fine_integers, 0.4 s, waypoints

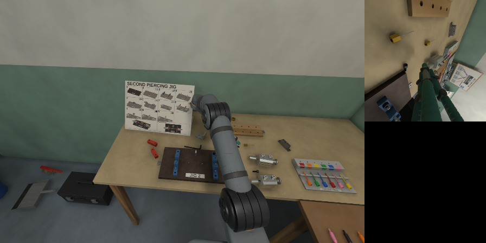R 608 -56 66, -26 -70 -66, 67 -62 40, 16. Base. Camera 24 176 711, 75 7 -66, 9 -100 0
60828,-5551,6624,22702,7763,-6773,1555,0,0,0

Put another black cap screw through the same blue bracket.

55907,-2758,8482,25186,4152,-1985,32,-20,0,0
